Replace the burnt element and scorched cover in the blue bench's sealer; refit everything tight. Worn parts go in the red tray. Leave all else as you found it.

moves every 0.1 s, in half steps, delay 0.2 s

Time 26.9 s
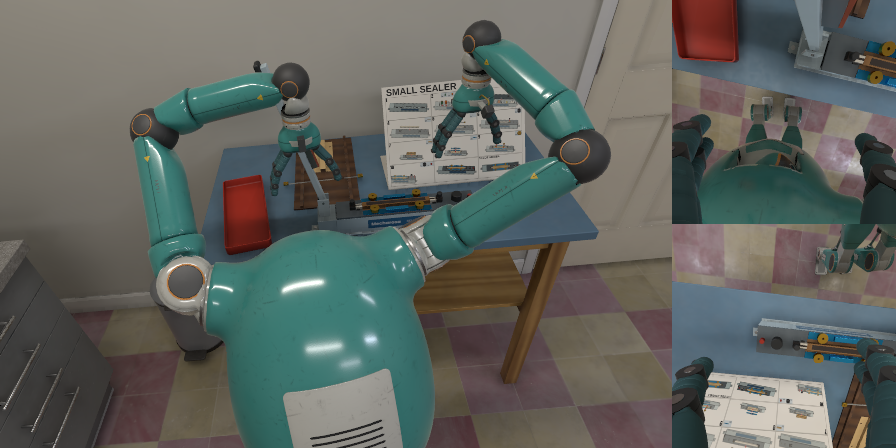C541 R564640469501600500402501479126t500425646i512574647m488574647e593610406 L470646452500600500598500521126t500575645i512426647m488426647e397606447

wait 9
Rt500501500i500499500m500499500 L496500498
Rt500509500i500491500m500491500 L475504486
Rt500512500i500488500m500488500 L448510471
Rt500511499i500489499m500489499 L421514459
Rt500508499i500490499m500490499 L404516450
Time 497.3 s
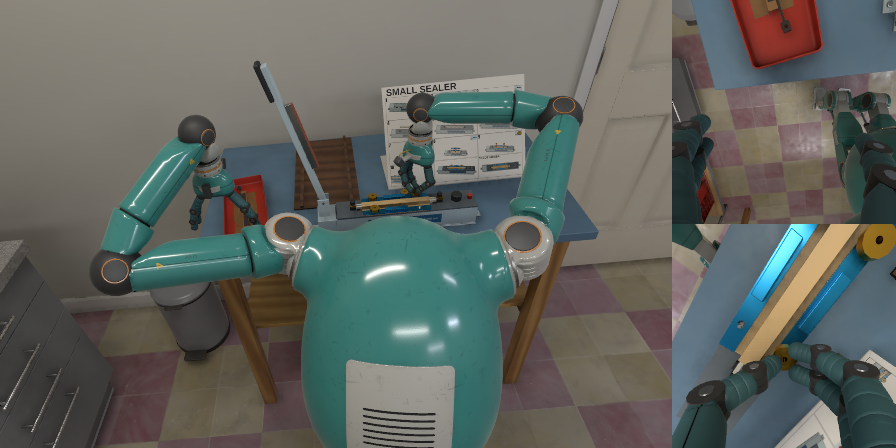C541 R539685488500600500443500582005t500490643i512512645m488511646e611624465 L421664441500600500599500488126t500575645i512426647m488426647e386642386

R498504498498622500500
R498504500498620498500
R498504500498622498500e489472489
R496504500498622500500
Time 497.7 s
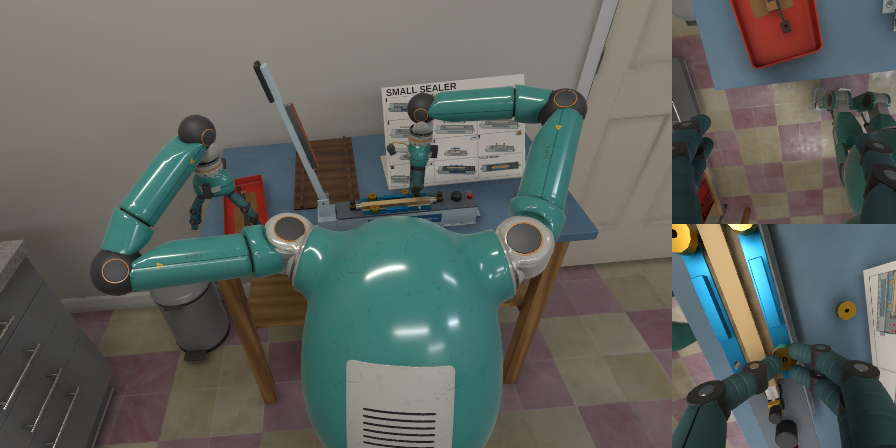C541 R539685488500600500528500596005t500490643i512512645m488512646e610619462 L421664441500600500599500488126t500575645i512426647m488426647e386642386

R498504500498614500500
R498504500498572500500
hold
R498504500500506500500
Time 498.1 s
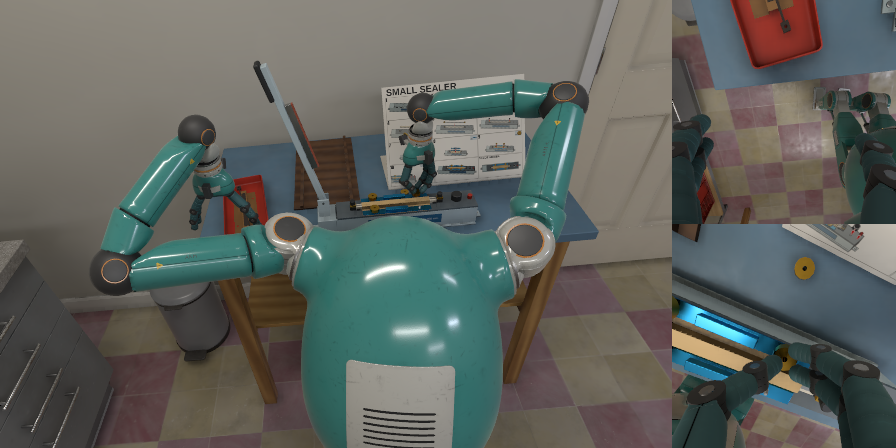C541 R539685488500600500587500550005t500490643i512512645m488512646e608614460 L421664441500600500599500488126t500575645i512426647m488426647e386641386

hold
hold
R498498500i500495498m500495498
R498492500500492500500t500502499i500498499m500498499
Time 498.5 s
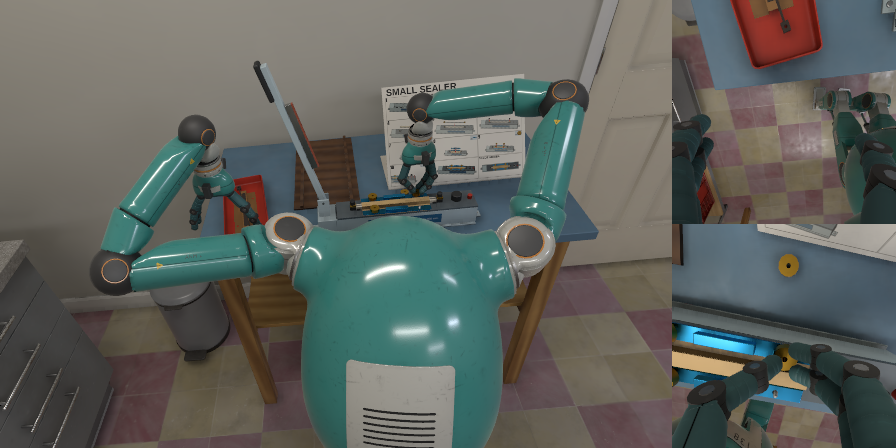C541 R539685488500600500595500530005t500490643i512512645m488512646e608613459 L421664441500600500599500488126t500575645i512426647m488426647e386641386

R498492500500452500500t500495501i500503500m500503500e502504502
R498494500502408502500t500491502i500506501m500506501e506514506
R500498500502386502500t500490502i500506501m500506501
R502500500500382500500e509526513
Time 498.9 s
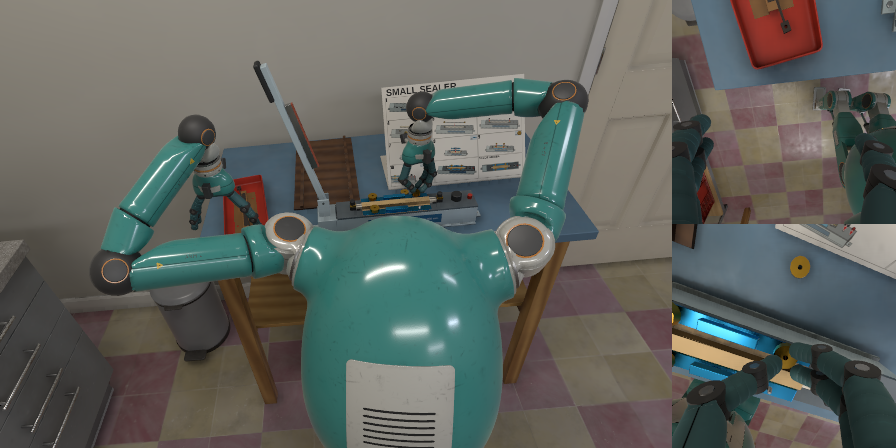C541 R539684488501600499590500544006t500490643i512513645m488513646e608613460 L421664441500600500599500488126t500575645i512426647m488426647e386642386

R502500500500380500500
R500502500502380502500t500500501m500499500e505524512
R502502500502380502500t500504499i500498499m500497499
R502500500502380502500t500503500i500498500m500498500
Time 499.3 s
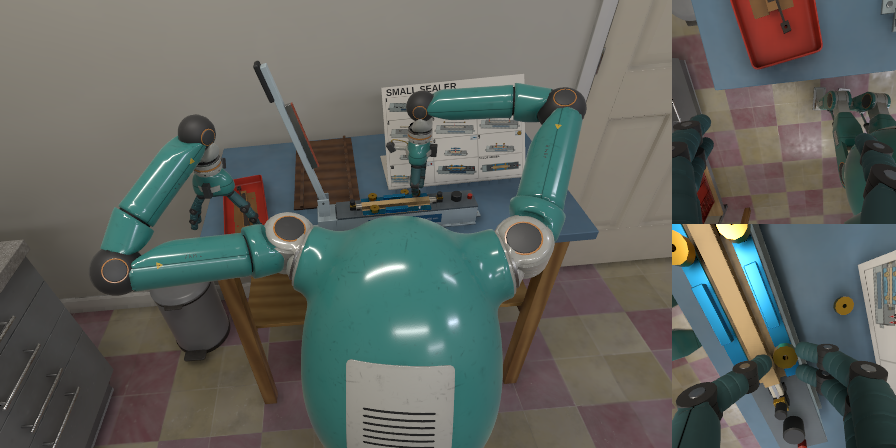C541 R539683488500600499513501599021t500480645i512518646m488518647e610619462 L421664441500600500599500488126t500575645i512426647m488426647e386641386

R502500500502380502500t500504499i500497500m500497500e505520508
R500500500500382500500t500500501i500499500m500500501
R500500500500382500500t500499500
R500502502502380502500m500501500e501524510
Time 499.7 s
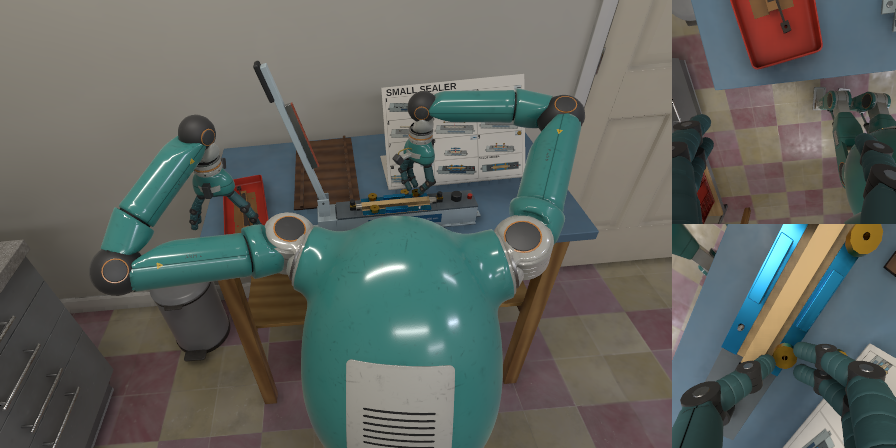C541 R539683488500600500431500573015t500484645i512516646m488516647e611624464 L421664441500600500599500488126t500575645i512426647m488426647e386642386

R502502502502380502500i500500501
R500500502502380502500
R498500502502380500500e499522510
R498500502502382500500
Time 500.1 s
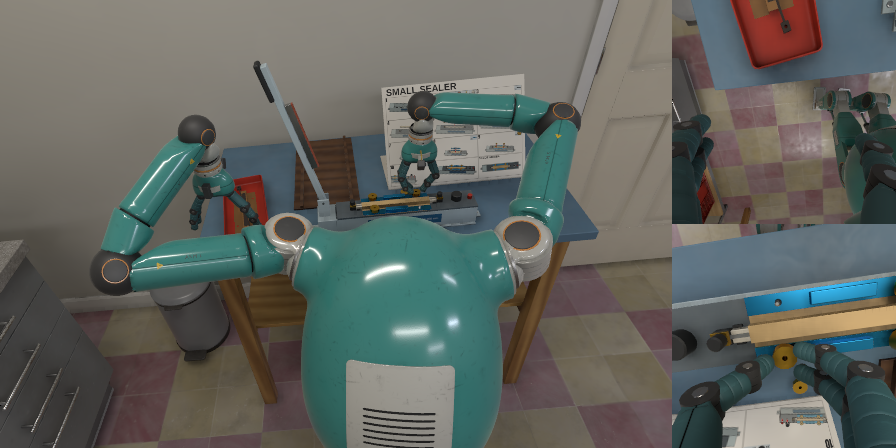C541 R539684488500600499400500493016t500482645i512516647m488516647e612629466 L421664441500600500599500488126t500575645i512426647m488426647e386642386

R498500500500380502500e500516506
R500502500500380502500
R500500500502382502500
R498500500502382502500e495520508
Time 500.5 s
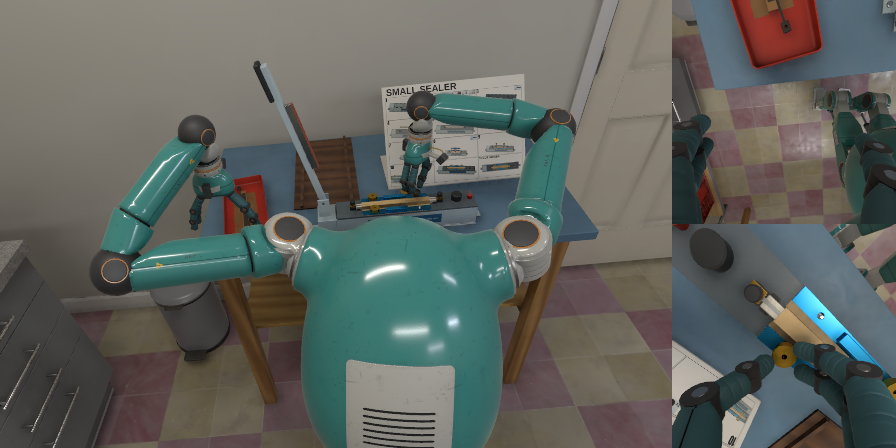C541 R539683488500600499443499418017t500482645i512516647m488516647e611634468 L421664441500600500599500488126t500575645i512426647m488426647e386641386

R498500500502380500500
R498500500502380500500e494514506
R498502500500380502500
R500502500500388502500i500499500
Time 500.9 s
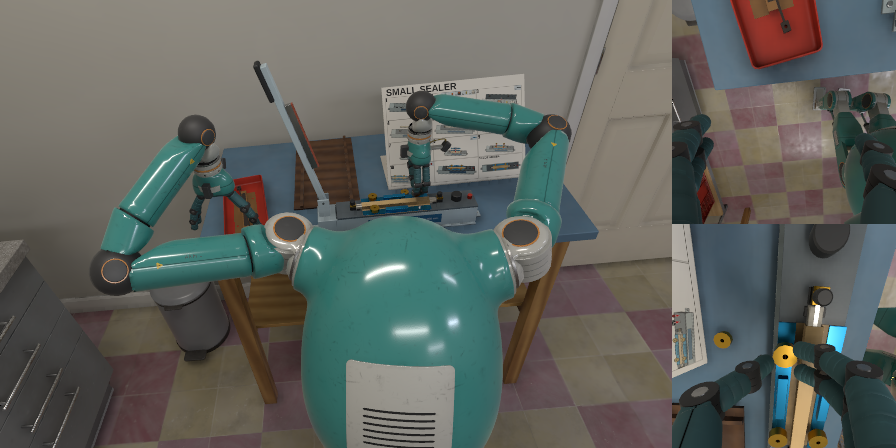C541 R539683488500600499528499404016t500482645i512516647m488516647e610639470 L421664441500600500599500488126t500575645i512426647m488426647e386641386

R500506500502430502500t500503499i500496499m500497499
R500510498502476500500t500503500i500496500m500496500
R500510498500496500500t500501499i500498499m500498499
Rt500504499i500496499m500497499e502496498
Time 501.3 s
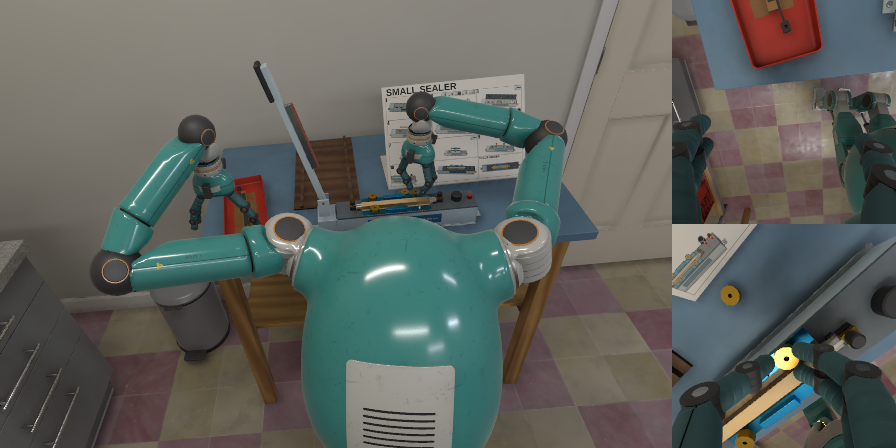C541 R538684488500600500580500440014t500484645i512514647m488515646e610643472 L421664441500600500599500488126t500575645i512426647m488426647e386642386

hold
R498504500500510500500
R500504500498550500500
R500504500498594498500i500496499
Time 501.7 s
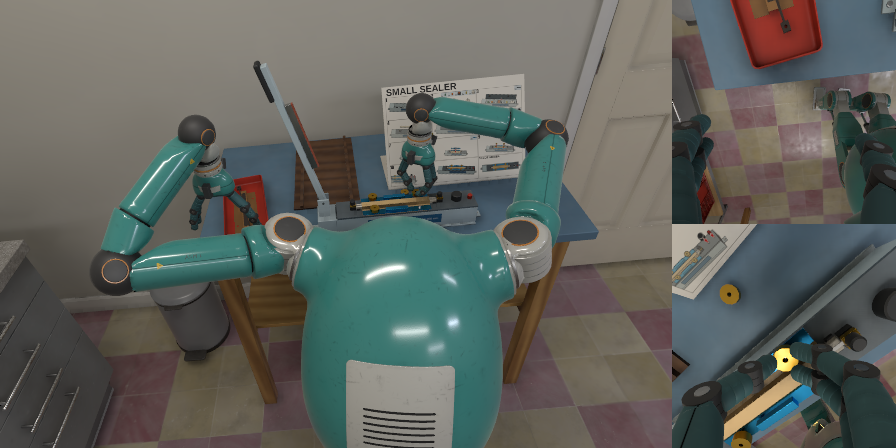C541 R539685488500600500580500440011t500485645i512513646m488513646e610642471 L421664441500600500599500488126t500575645i512426647m488426647e386642386

R500504500498616498500e504480494
R500504500498622498500
R500504500498624500500
R500504500498622498500e504484494
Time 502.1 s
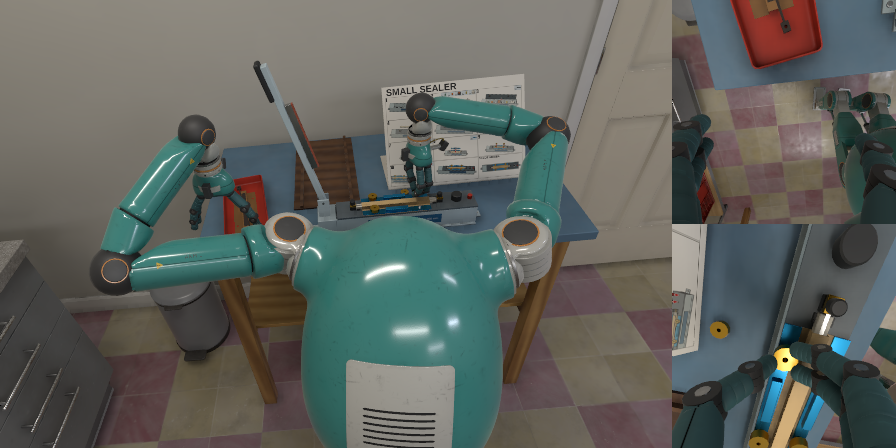C541 R539685488500600500525499403010t500485645i512513646m488513646e610640471 L421664441500600500599500488126t500575645i512426647m488426647e386641386

R500504500498622498500
R500504500500622498500e501478492
R500504500500622498500
R500504500498622500500
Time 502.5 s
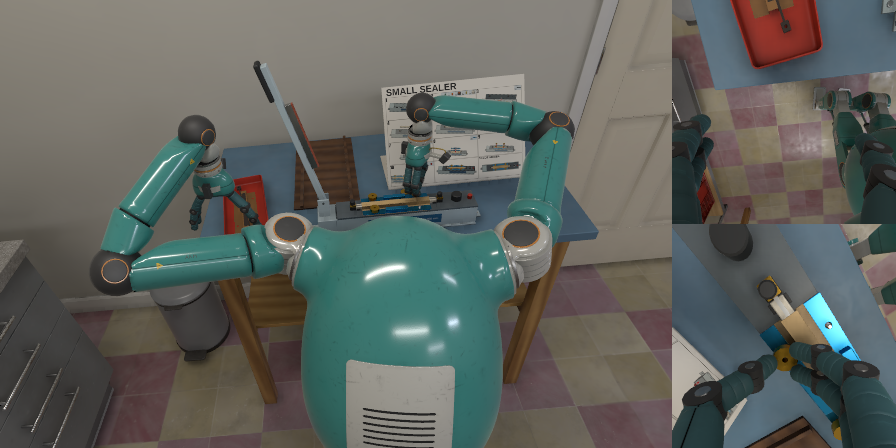C541 R539685488500600499450500414010t500485645i512513646m488513646e611636469 L421664441500600500599500488126t500575645i512426647m488426647e386642386

R500504500498622500500e503476490
R500504498498622498500
R500504498498620498500
R500504500498622500500
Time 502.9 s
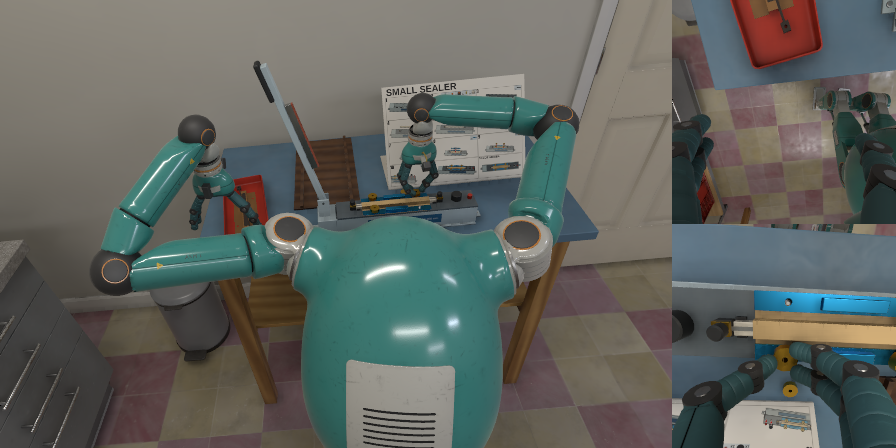C541 R539685488500600500400500496010t500485645i512513646m488513646e611631467 L421664441500600500599500488126t500575645i512426647m488426647e386642386

R500504500498622500500e499476490
R500504498498622498500
R500504498498622498500
R500504500498622498500e493476490
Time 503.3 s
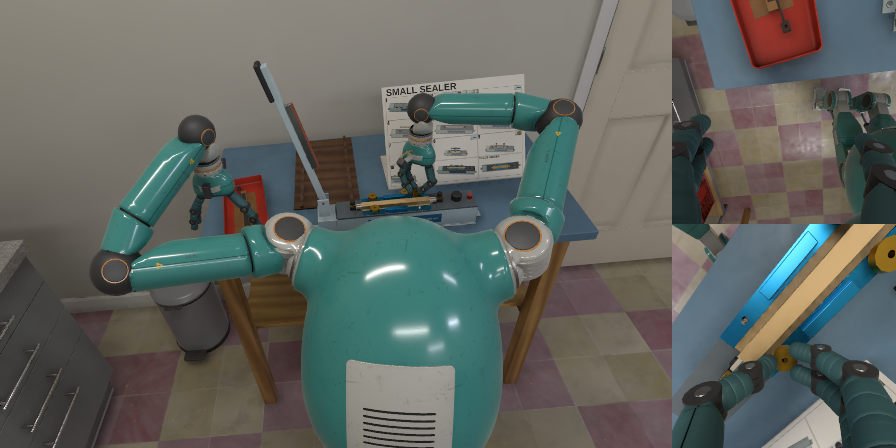C541 R539685488500600499434500575010t500485645i512513646m488513646e611627466 L421664441500600500599500488126t500575645i512426647m488426647e386641386

R500504500498622498500
R498502500498622498500t500504499m500497500
R500502500498622498500e493474488
R500504500500620498500
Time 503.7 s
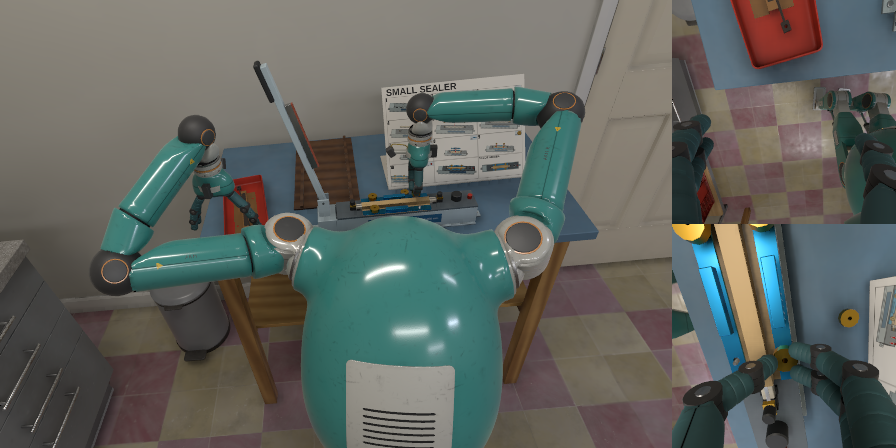C541 R539685488500600499517501599010t500486645i512513646m488513646e610622464 L421664441500600500599500488126t500575645i512426647m488426647e386642386

R500504500500622498500
R500504500498614500500e493474486
R500504500498572500500
R500504500500528500500
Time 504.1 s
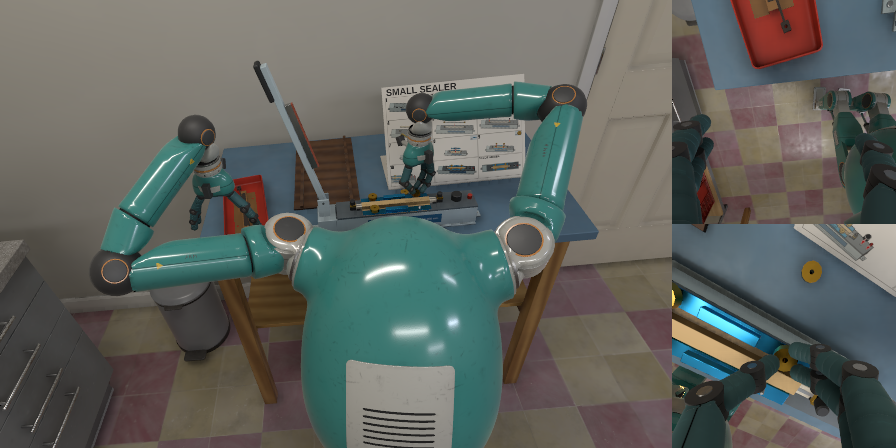C541 R539685488500600500587500550008t500487644i512512646m488513646e609616461 L421664441500600500599500488126t500575645i512426647m488426647e386642386

hold
hold
R500498498i500496499
R500492498498494500500t500499500i500498499m500499499
R500494498500452500500t500495501i500503500m500503500
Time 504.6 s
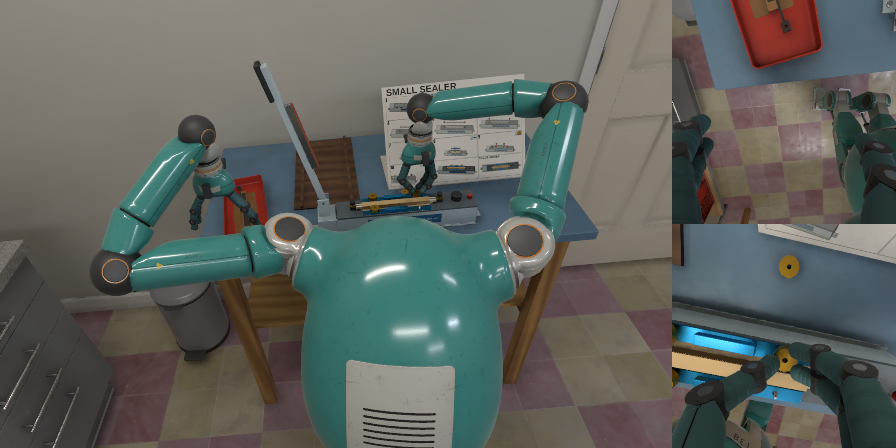C541 R539685488500600500595500530007t500488644i512512646m488513646e608614460 L421664441500600500599500488126t500575645i512426647m488426647e386642386

R500496498502408502500t500492501i500506500m500506500
R500498498502386502500t500494501i500506500e507522512
R500500500502382500500t500496501
R500502500502380500500
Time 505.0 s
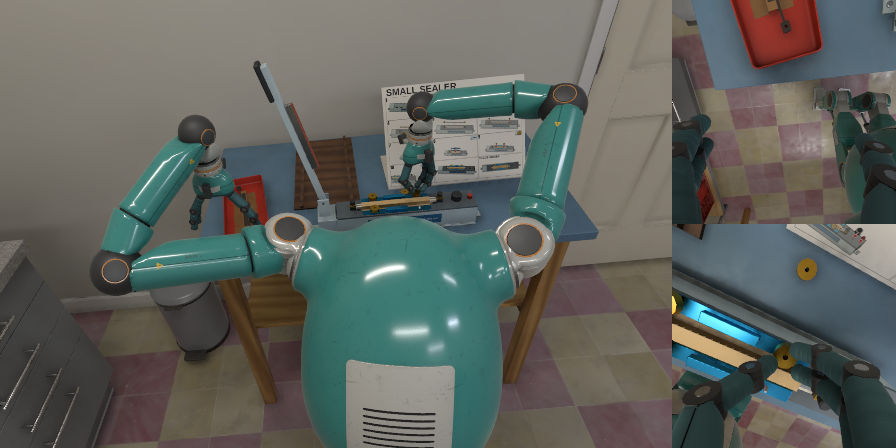C541 R539684488500600500579500561013t500484645i512514646m488515646e609616461 L421664441500600500599500488126t500575645i512426647m488426647e386642386

R502502500500380500500e507524510
R502500500500380502500t500504498i500497499m500497499
R500500500502382502500t500502500i500498500m500498500
R502500502502382502500t500505498i500497499m500497499e503522510
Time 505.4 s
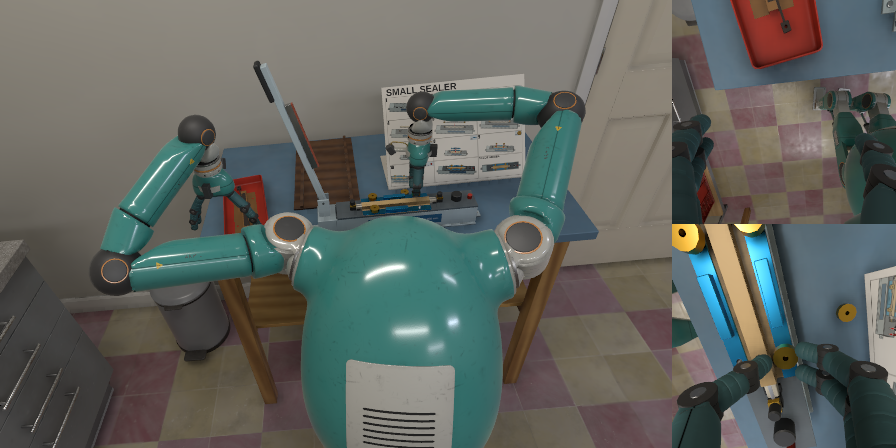C541 R539684488500600499502501600020t500481646i512518646m488518646e610621463 L421664441500600500599500488126t500575645i512426647m488426647e386642386

R502500502502380500500t500510497i500494498m500493498
R500500502502380502500t500501500i500499500m500499500e503520508
R500502500500382502500t500504499i500496499m500496499
R500500500500382500500t500494503i500503502m500504502
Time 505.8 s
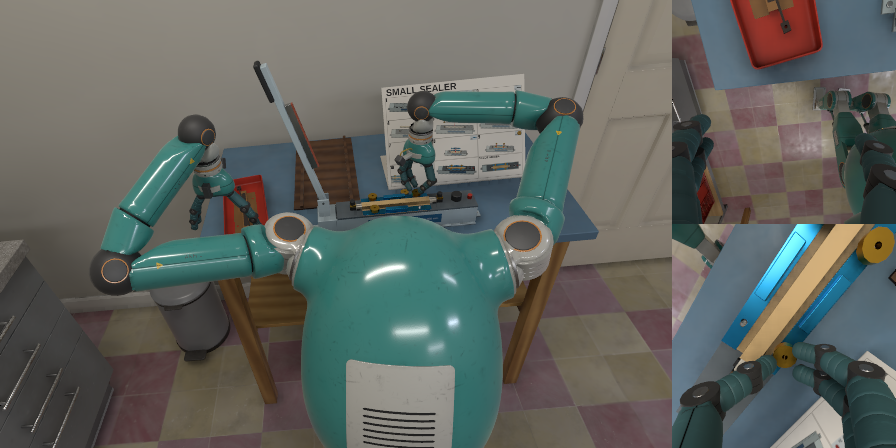C541 R539683488500600500424500565010t500486643i512515645m488514645e611627465 L421664441500600500599500488126t500575645i512426647m488426647e386641386

R500502502502390500500t500497502i500501502m500502502e499518508
R500506502502430502500t500500501i500500501m500500501
R500510500500474500500t500502500i500498500
R500510500t500503499i500497499m500497499
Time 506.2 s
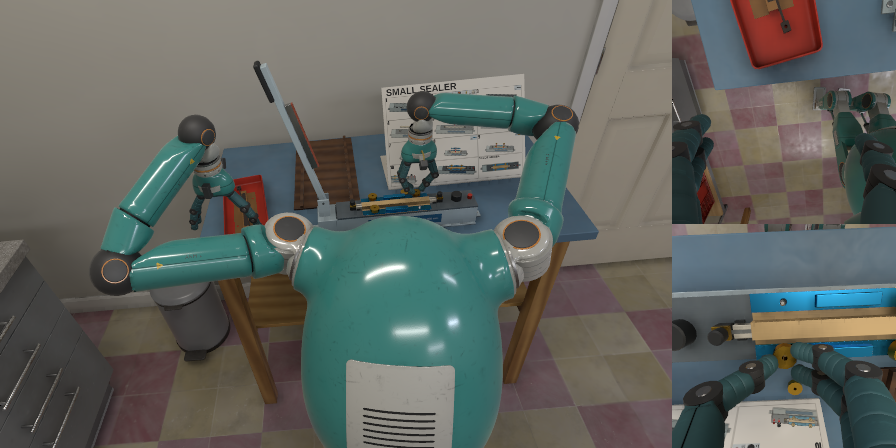C541 R539684488500600500401500485012t500485645i512515646m488514646e611631467 L421664441500600500599500488126t500575645i512426647m488426647e386642386

Rt500505499i500496499m500496499
hold
R500506500500510500500t500504499
R500506498500550500500t500505498i500496499m500497499
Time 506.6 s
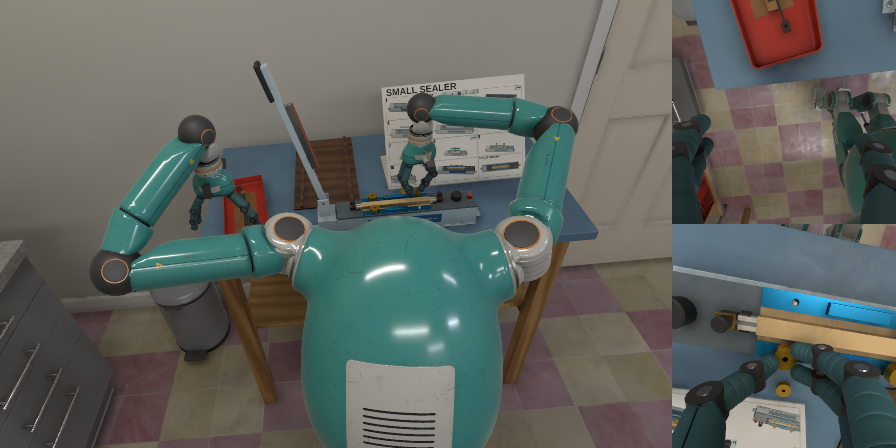C541 R539685488500600500404500473009t500487645i512514646m488513646e611632468 L421664441500600500599500488126t500575645i512426647m488426647e386641386

R500508498498594500500i500495499m500496499e498484494
R500508498498616498500t500506498i500495498m500495498e499478492
R500508500498620498500e497478492
R500508500498622500500t500506498i500494498m500494498e499482492
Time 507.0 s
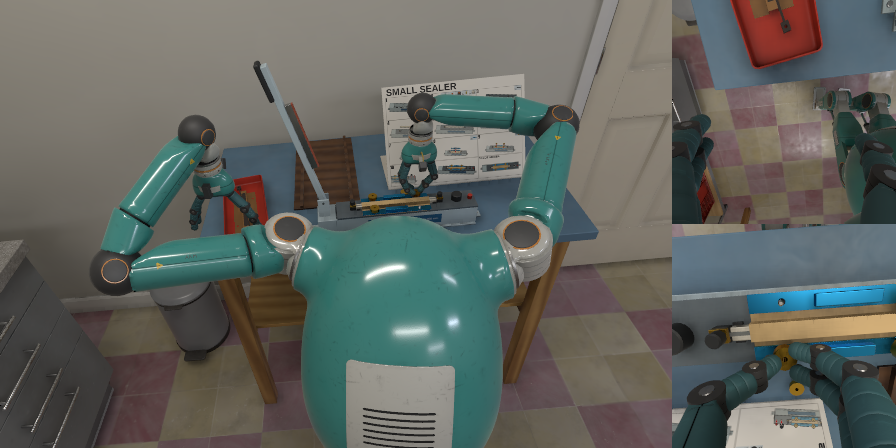C541 R539685488500600500400500508005t500489644i512512646m488512646e612630467 L421664441500600500599500488126t500575645i512426647m488426647e386642386

R500508498498614500500e499482492
R500508498498572500500t500508497i500493498m500493498
R500508498498528500500
Rt500509496i500492497m500491496
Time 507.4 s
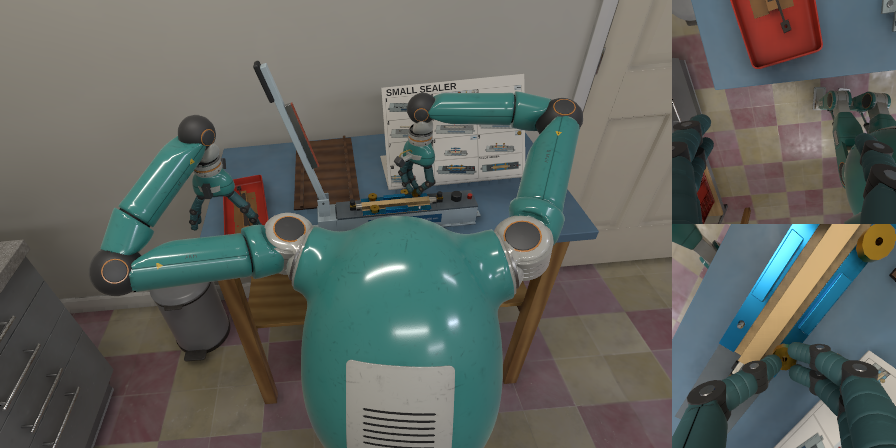C541 R539685488500600500433500575005t500489644i512512646m488512646e611626465 L421664441500600500599500488126t500575645i512426647m488426647e386641386

hold
R500508500500506500500t500511495i500491496m500489496
R500508500500528498500
R500508500498546498500t500512495i500490496
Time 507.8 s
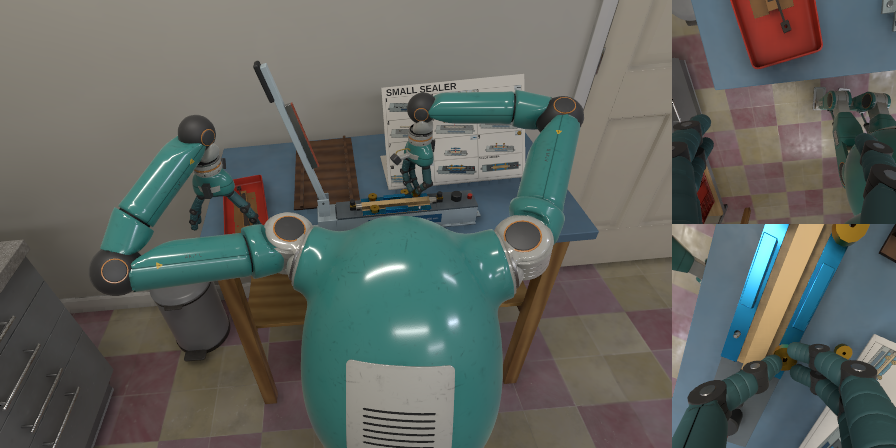C541 R539684488500600500450500587005t500490644i512511646m488513646e611625465 L421664441500600500599500488126t500575645i512426647m488426647e386641386

R500508500498536500500m500488495
hold
Rt500510495i500492496m500489495
R502508500
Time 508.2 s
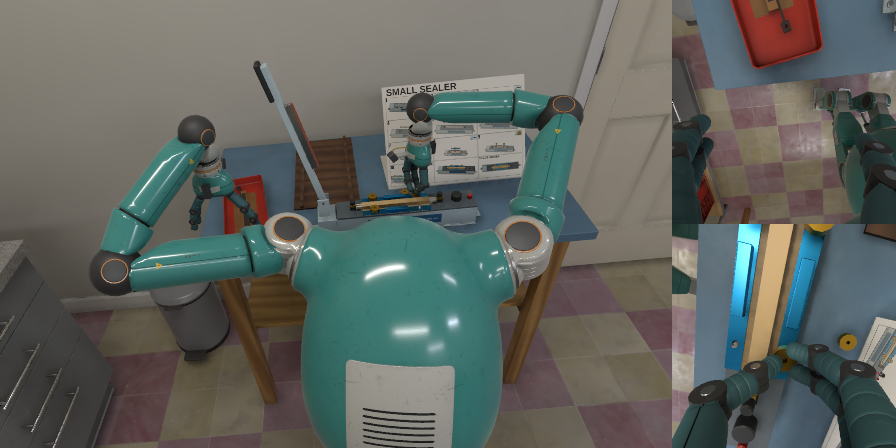C541 R539684488500600499468501595004t500490644i512510646m488513647e611624465 L421664441500600500599500488126t500575645i512426647m488426647e386641386

R500500500500500500500t500509496i500493497m500490496
hold
hold
hold
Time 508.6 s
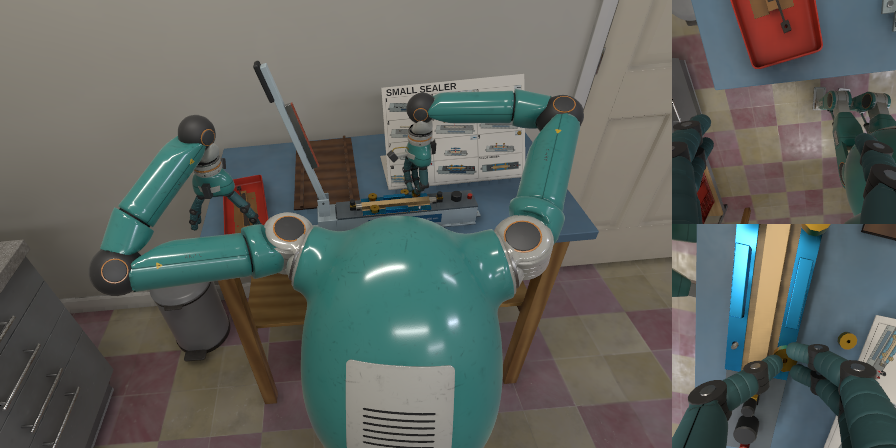C541 R539684488500600499470501595004t500490644i512510646m488513646e611624465 L421664441500600500599500488126t500575645i512426647m488426647e386641386

hold
Rt500506497i500496498m500493497
Rt500498500i500502500m500499499
Rt500492502i500507501m500504500
Rt500490502i500508501m500506500
Rt500490502
hold
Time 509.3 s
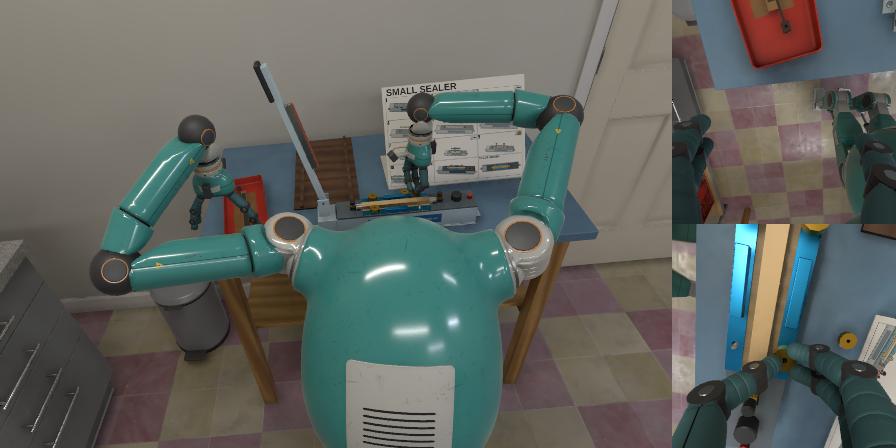C541 R539684488500600499471500596007t500489644i512512646m488513646e611624465 L421664441500600500599500488126t500575645i512426647m488426647e386641386

Rt500499500
hold
R500490502
R500476502500498500500
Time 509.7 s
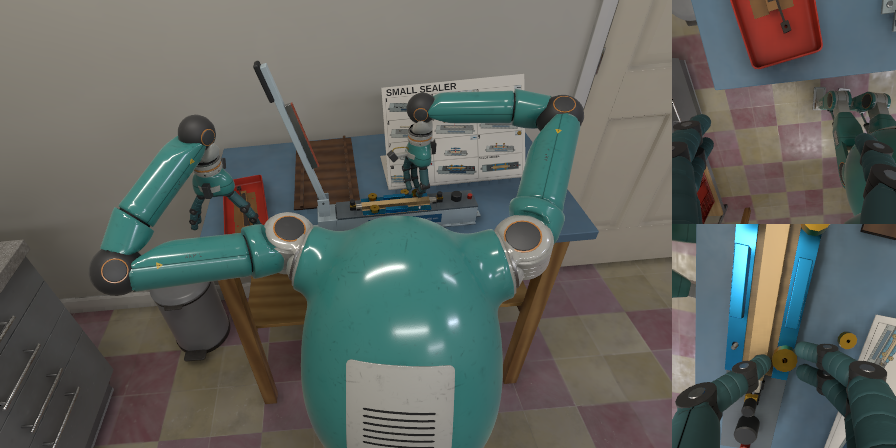C541 R539684488500600499471500596022t500480646i512518647m488519646e611624465 L421664441500600500599500488126t500575645i512426647m488426647e386641386

R499476512500480500500
R496486524500460500500t500497500i500503500m500502500
R493500539502436500500m500503500
R491512549502416500500e477524522
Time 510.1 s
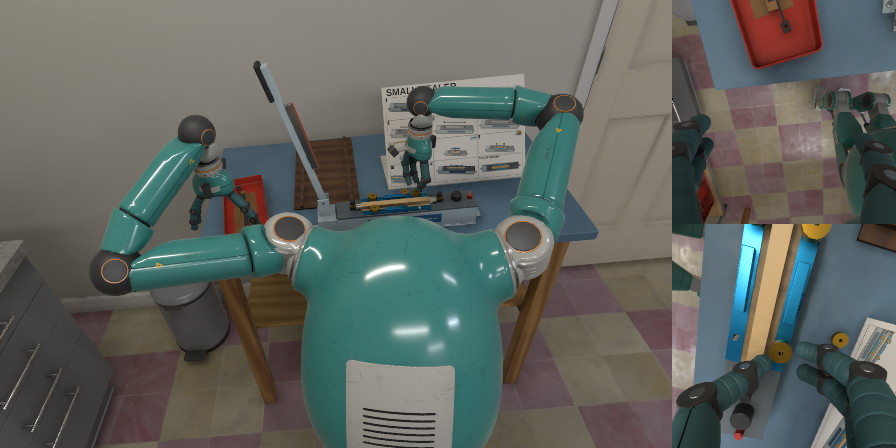C541 R539681489500600499461501592021t500480645i512518647m488519646e610623464 L421664441500600500599500488126t500575645i512426647m488426647e386641386

R490522555502406502500e474528524
R488528555502404502500e474532524
R490536553502408500500
R491544551502414500500
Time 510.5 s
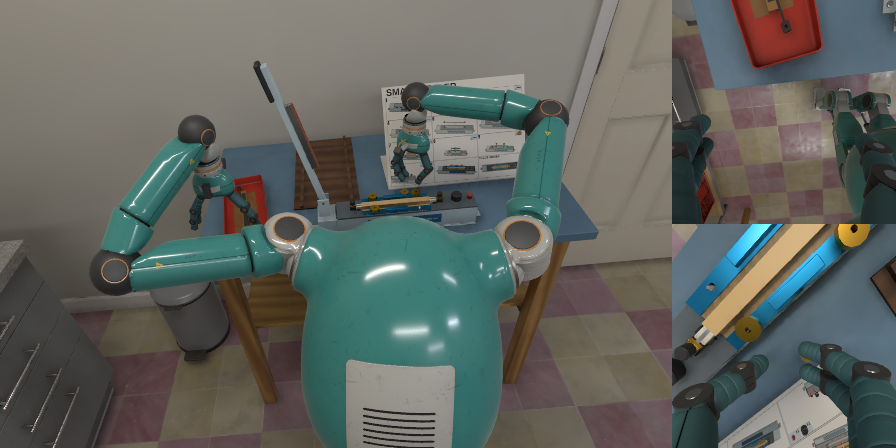C541 R537683500500600499415500553027t500477646i512521647m488522646e606628469 L421664441500600500599500488126t500575645i512426647m488426647e386641386

R492548537502436502500
R495546520502462502500
R499530510502482500500
hold
